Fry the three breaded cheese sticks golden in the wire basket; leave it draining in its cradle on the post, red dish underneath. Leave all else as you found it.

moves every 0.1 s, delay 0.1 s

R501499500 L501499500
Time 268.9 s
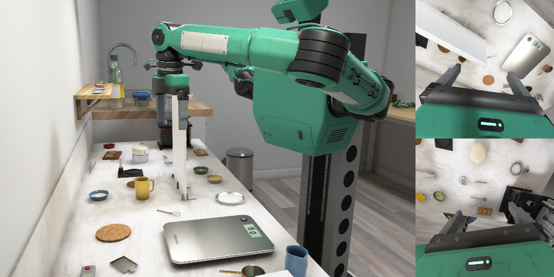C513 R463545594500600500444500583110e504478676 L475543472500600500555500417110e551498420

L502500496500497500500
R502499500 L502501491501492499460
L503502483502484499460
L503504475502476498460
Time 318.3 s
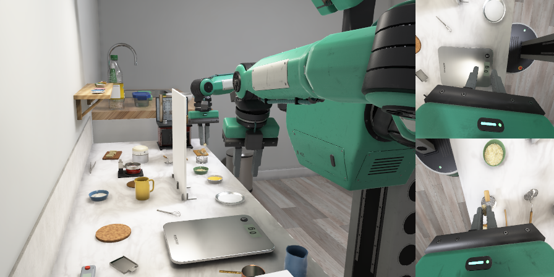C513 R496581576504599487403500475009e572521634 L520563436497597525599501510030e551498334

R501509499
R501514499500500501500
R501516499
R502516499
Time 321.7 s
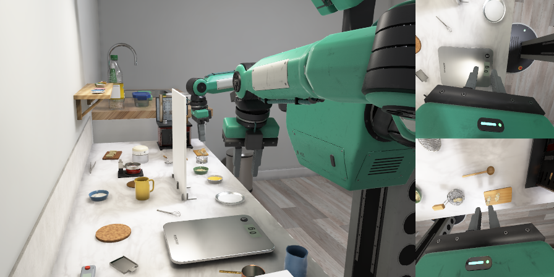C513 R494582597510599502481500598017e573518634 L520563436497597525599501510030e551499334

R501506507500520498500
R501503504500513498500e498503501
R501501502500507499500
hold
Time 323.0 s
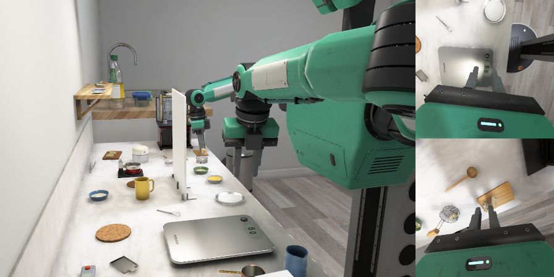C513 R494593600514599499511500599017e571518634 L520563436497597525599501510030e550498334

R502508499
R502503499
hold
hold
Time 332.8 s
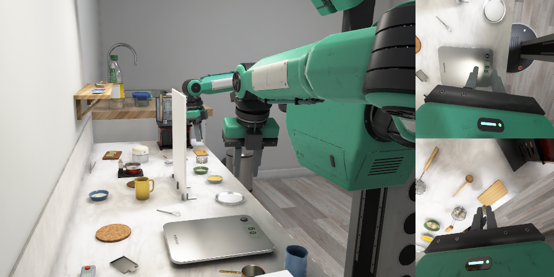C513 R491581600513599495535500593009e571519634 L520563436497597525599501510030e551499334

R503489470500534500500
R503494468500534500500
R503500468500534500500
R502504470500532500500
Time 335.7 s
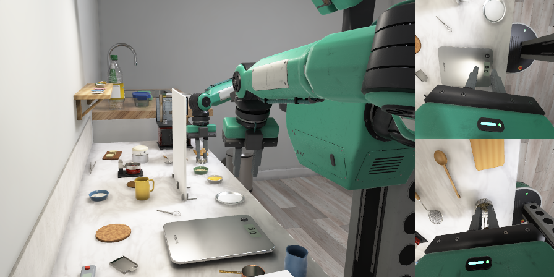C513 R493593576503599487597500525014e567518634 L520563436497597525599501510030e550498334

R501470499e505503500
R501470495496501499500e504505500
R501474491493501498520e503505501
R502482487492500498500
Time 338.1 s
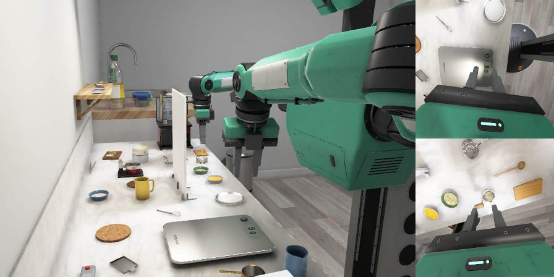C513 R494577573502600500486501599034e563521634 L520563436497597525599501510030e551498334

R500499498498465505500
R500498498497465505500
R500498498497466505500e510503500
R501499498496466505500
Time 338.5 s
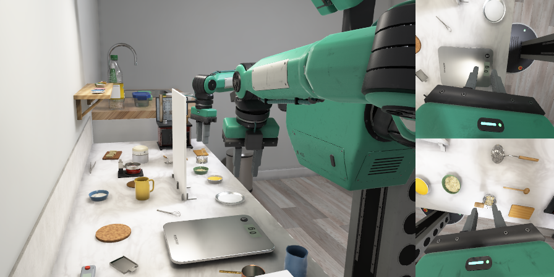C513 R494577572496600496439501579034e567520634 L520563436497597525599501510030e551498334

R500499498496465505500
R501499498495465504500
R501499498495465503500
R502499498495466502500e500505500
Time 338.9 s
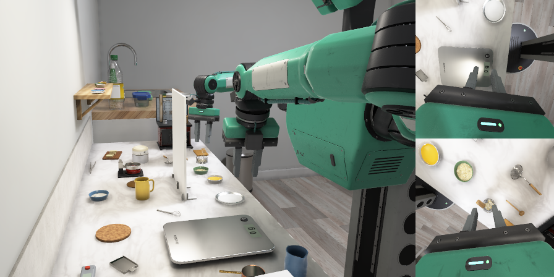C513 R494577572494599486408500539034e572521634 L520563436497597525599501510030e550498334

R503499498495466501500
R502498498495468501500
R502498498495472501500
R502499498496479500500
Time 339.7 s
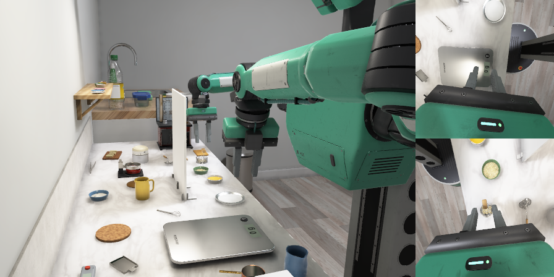C513 R495577571507597475403500475034e570522634 L520563436497597525599501510030e550498334

R502504497500498500489
R502510495500497500500
R503515494500497500500
R503516494
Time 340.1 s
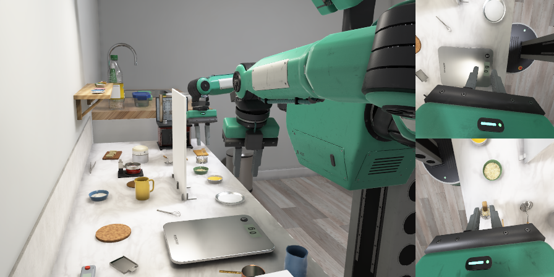C513 R495580570507597475404500472023e569522634 L520563436497597525599501510030e550498334

R503514495e495504500
R502510496e496503500
R501505498
R501501499
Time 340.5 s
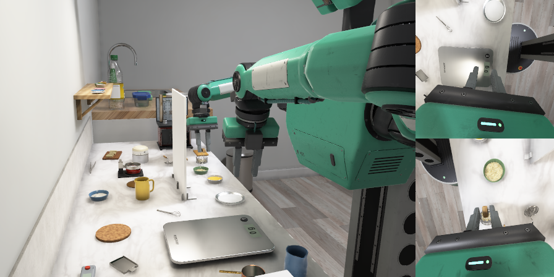C513 R496586568508597475404500471023e568522634 L520563436497597525599501510030e550498334

hold
hold
R501499499500500500495
hold
R501499499500500500495
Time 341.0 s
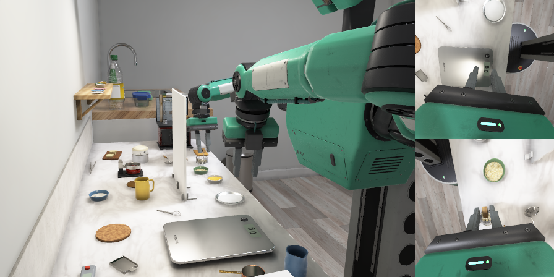C513 R496586568508597475404500471018e567522634 L520563436497597525599501510030e550498334

hold
R501499500500500500496
hold
hold
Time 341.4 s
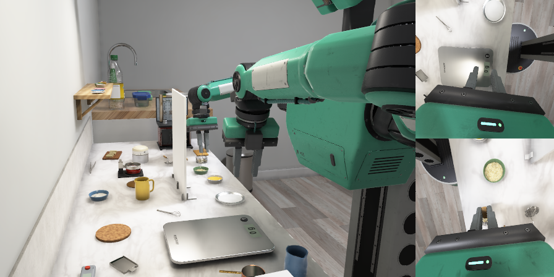C513 R496586568508597475404500471011e567522634 L520563436497597525599501510030e550498334

hold
R501492501501500500497
R500484504
R497475509500502500500
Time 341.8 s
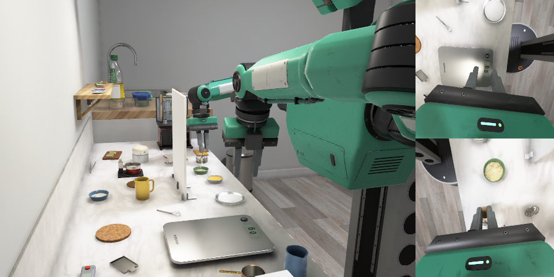C513 R496585568508597475404501471011e567522634 L520563436497597525599501510030e550498334

R493469515500505501500
R488467525500511501500
R484468533500516500500e506504500
R481469538500519500500
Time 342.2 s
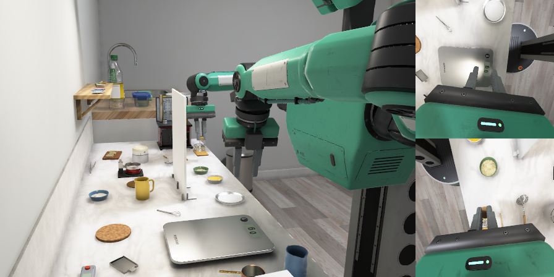C513 R492573575505597475402500479011e570522634 L520563436497597525599501510030e550498334

R480471539501519500500
R481473541501519500500
R481476542501519500500
R481478543501520500500
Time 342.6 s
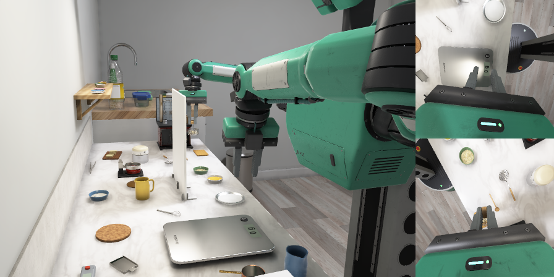C513 R483561591498597474400500507011e571523634 L520563436497597525599501510030e550498334

R482480543502519500500e491503501
R483481544502519500500
R483483545501519500500
R483486544501519500500
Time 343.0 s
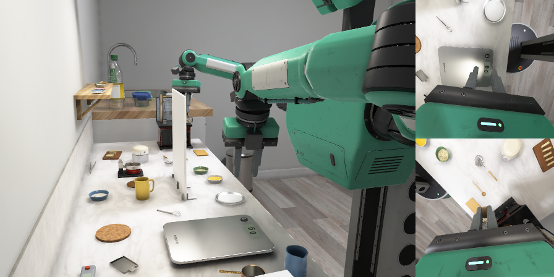C513 R474552610492597477406500534011e568523634 L520563436497597525599501510030e550498334

R484488542501518501500
R487490537501516501500
R490492530500513501500
R493495521500509500500
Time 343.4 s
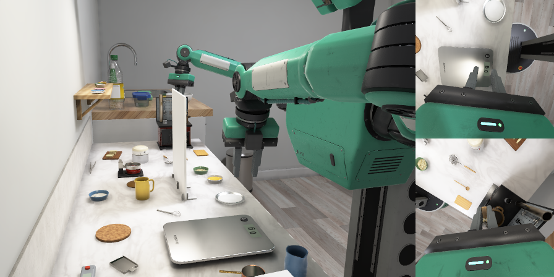C513 R467547627486597479418500558011e563522634 L520563436497597525599501510030e551498334

R496496514501506500500
R498498507
hold
hold
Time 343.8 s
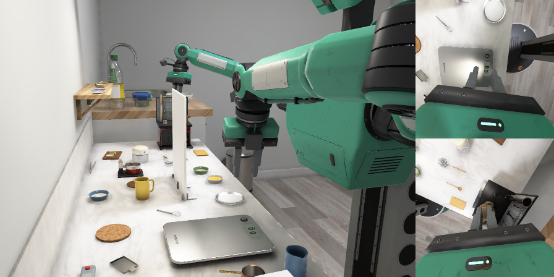C513 R464546634484597481424500565011e560522634 L520563436497597525599501510030e551498334

hold
hold
R502500499
R502502499
R502503498
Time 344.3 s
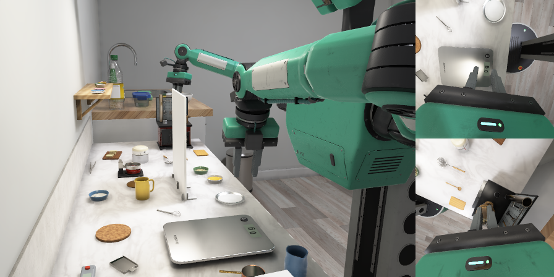C513 R464547634484597481424500565011e560522634 L520563436497597525599501510030e551498334

R502503498
R502502498
R501502499
R501503499
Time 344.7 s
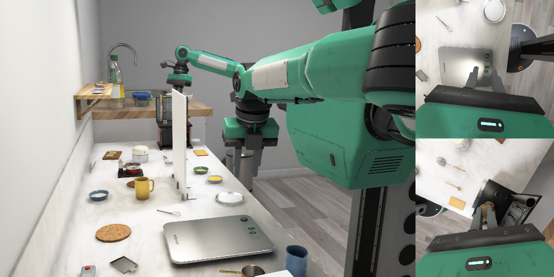C513 R464548634484597481424500565011e561522634 L520563436497597525599501510030e551498334

R501504499
R502504499
R502504499
R501504500
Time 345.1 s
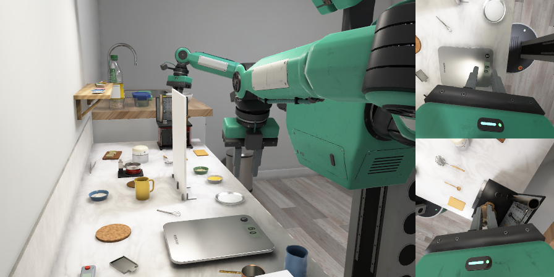C513 R464551633484597481424500565011e562522634 L520563436497597525599501510030e551498334

R501498500
hold
hold
hold
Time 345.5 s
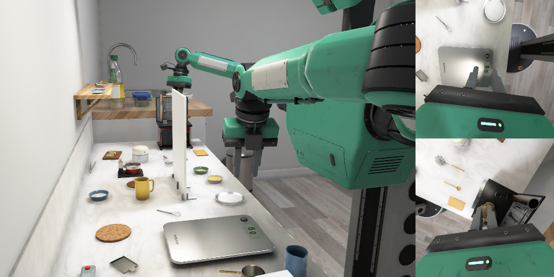C513 R464551634484597481424500565011e562522634 L520563436497597525599501510030e550498334

hold
hold
R501499499
R501499498
R501498496
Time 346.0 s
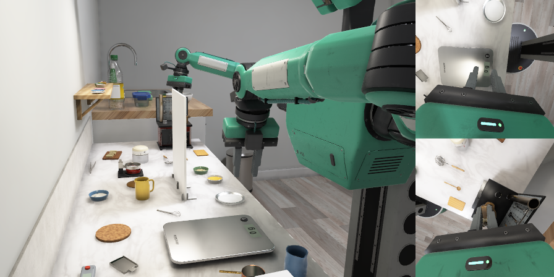C513 R464551633484597481424500565011e562522634 L520563436497597525599501510030e551498334

R501498496
R501499497
R501501498
R502503499
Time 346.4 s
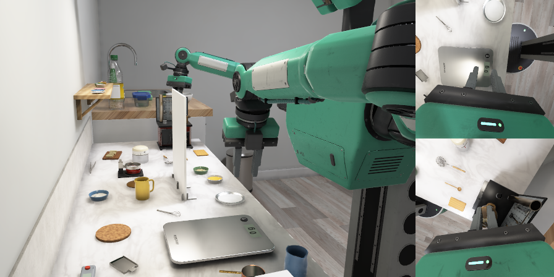C513 R464551632484597481424500565011e562522634 L520563436497597525599501510030e551498334

R502505499
R502505499
R501504499
R501504499
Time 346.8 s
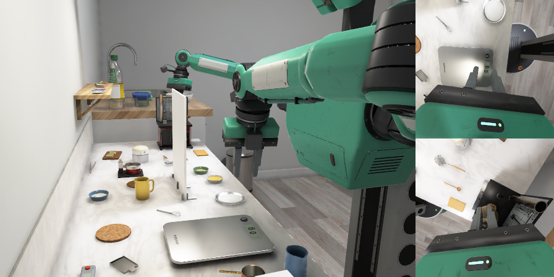C513 R464553632484597481424500565011e563521634 L520563436497597525599501510030e551498334

R501504499
R501504500
R501504500
R502505499
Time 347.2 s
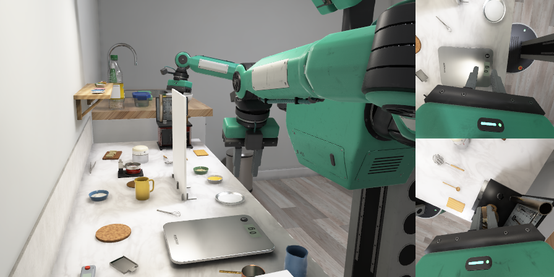C513 R464555632484597481424500565011e563521634 L520563436497597525599501510030e551498334

R502505499
R501504499
R501504499
R501504499
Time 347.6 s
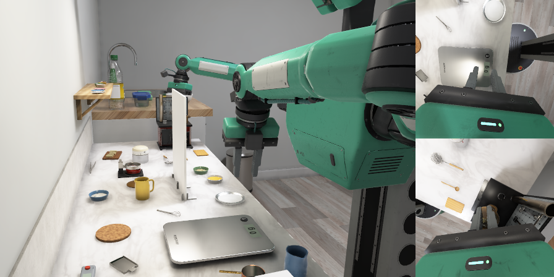C513 R464558632484597481424500565011e564521634 L520563436497597525599501510030e551498334

R501499499
hold
R501499500
hold
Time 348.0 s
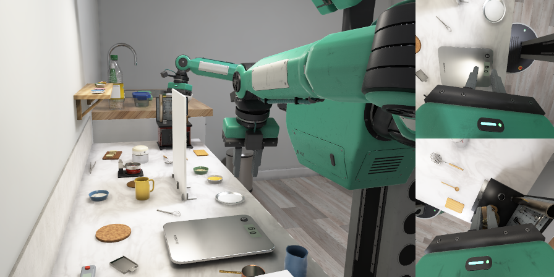C513 R464558632484597481424500565011e564521634 L520563436497597525599501510030e550498334

hold
hold
hold
hold
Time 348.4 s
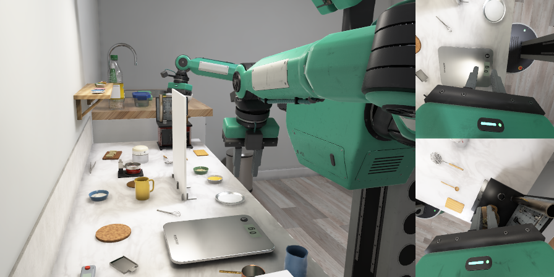C513 R464558632484597481424500565011e564521634 L520563436497597525599501510030e550498334

hold
hold
hold
hold
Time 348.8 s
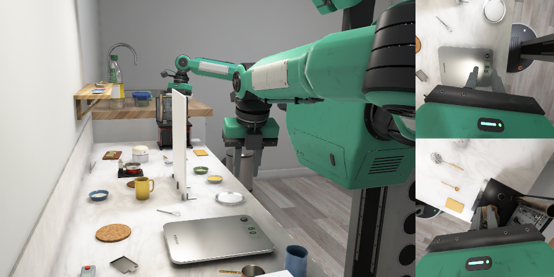C513 R464558632484597481424500565011e564521634 L520563436497597525599501510030e551498334

hold
hold
hold
hold
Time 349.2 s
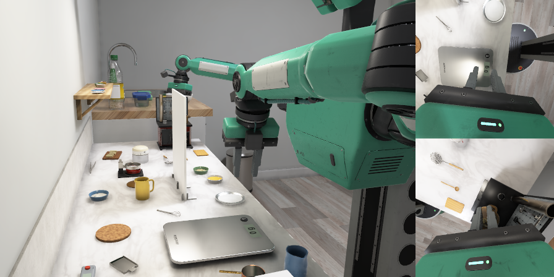C513 R464558632484597481424500565011e564521634 L520563436497597525599501510030e551498334

hold
hold
hold
hold
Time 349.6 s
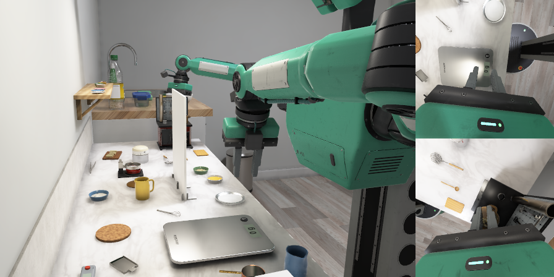C513 R464558632484597481424500565011e564521634 L520563436497597525599501510030e551498334

hold
hold
hold
hold
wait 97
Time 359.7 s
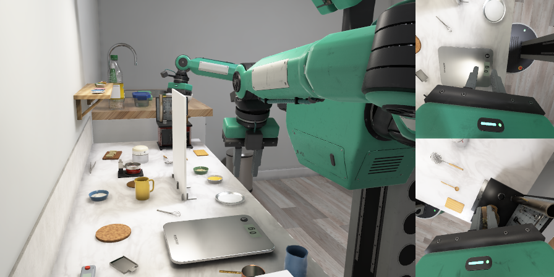C513 R464558632484597481424500565011e564521634 L520563436497597525599501510030e551498334

hold
hold
hold
hold
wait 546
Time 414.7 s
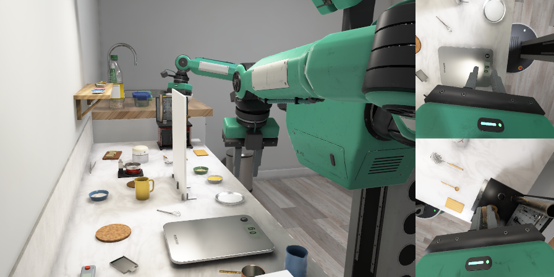C513 R464558632484597481424500565011e564521634 L520563436497597525599501510030e551498334

hold
hold
hold
hold
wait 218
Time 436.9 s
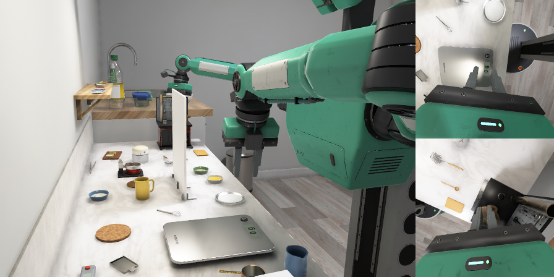C513 R464558632484597481424500565011e564521634 L520563436497597525599501510030e551498334

hold
hold
hold
hold
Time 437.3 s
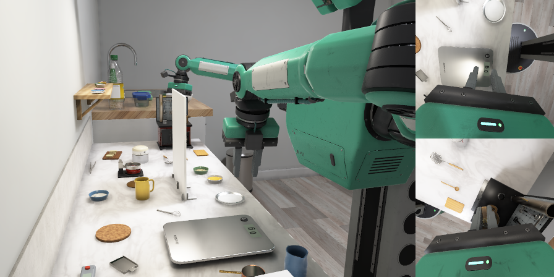C513 R464558632484597481424500565011e564521634 L520563436497597525599501510030e551498334

hold
hold
hold
hold
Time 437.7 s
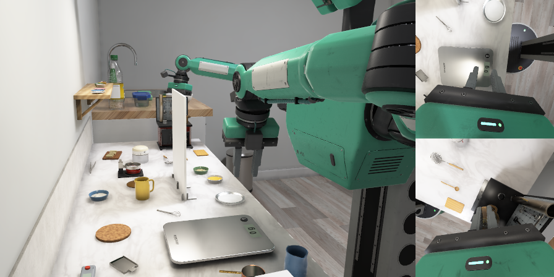C513 R464558632484597481424500565011e564521634 L520563436497597525599501510030e551498334

hold
hold
hold
hold
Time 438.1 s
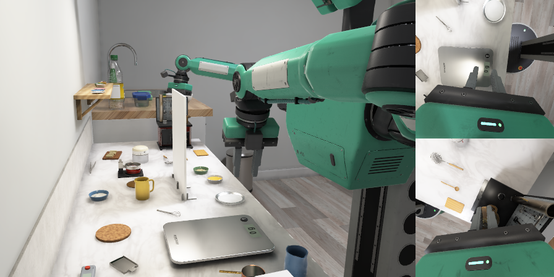C513 R464558632484597481424500565011e564521634 L520563436497597525599501510030e551498334

hold
hold
hold
hold
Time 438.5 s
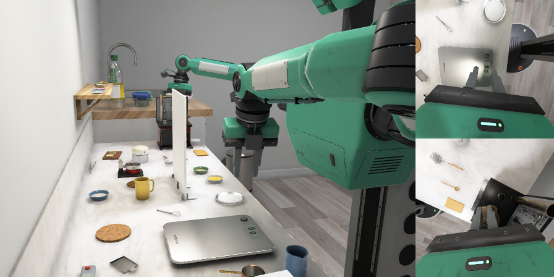C513 R464558632484597481424500565011e564521634 L520563436497597525599501510030e551498334

hold
hold
hold
hold
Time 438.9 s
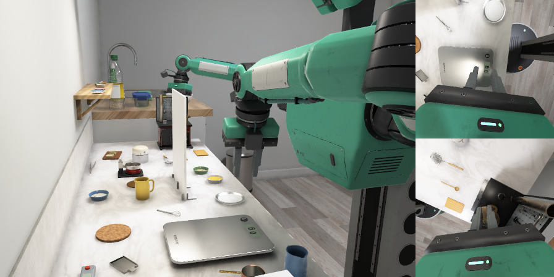C513 R464558632484597481424500565011e564521634 L520563436497597525599501510030e551498334

hold
hold
hold
hold
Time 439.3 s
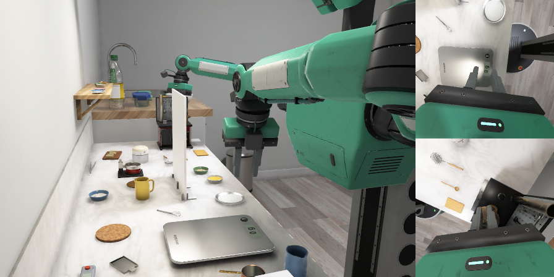C513 R464558632484597481424500565011e564521634 L520563436497597525599501510030e551498334

hold
hold
hold
hold
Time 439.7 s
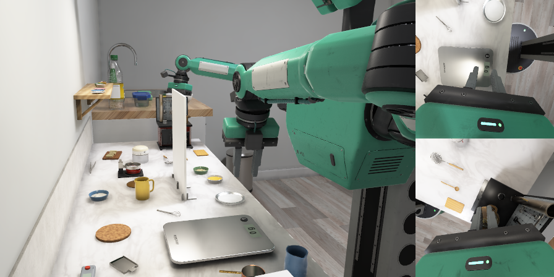C513 R464558632484597481424500565011e564521634 L520563436497597525599501510030e551498334

hold
hold
hold
hold
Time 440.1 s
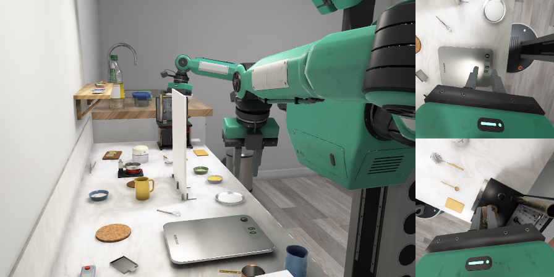C513 R464558632484597481424500565011e564521634 L520563436497597525599501510030e551498334

hold
hold
hold
hold
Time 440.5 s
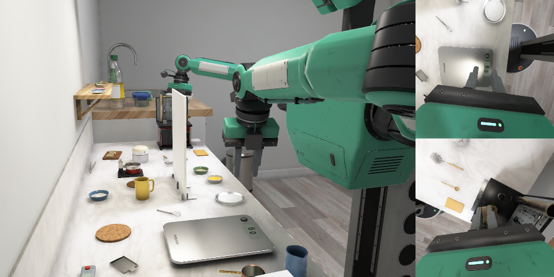C513 R464558632484597481424500565011e564521634 L520563436497597525599501510030e551498334

hold
hold
hold
hold
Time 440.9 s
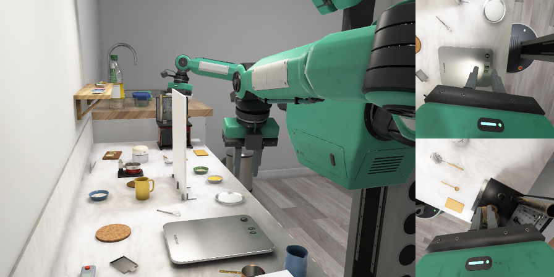C513 R464558632484597481424500565011e564521634 L520563436497597525599501510030e551498334

hold
hold
hold
hold
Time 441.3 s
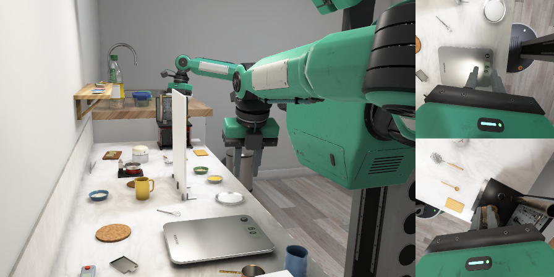C513 R464558632484597481424500565011e564521634 L520563436497597525599501510030e551498334

hold
hold
hold
hold
